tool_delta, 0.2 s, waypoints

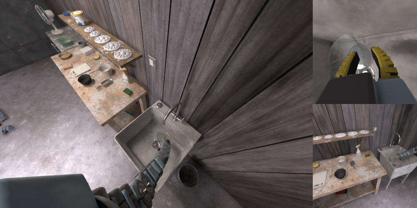R 106 1153 274, 12 78 61, 80 29 -52, 36. Base. Camera 1826, 0 85 53, 100 0 0

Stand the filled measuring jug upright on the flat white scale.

R498501501500499500464 B500500500
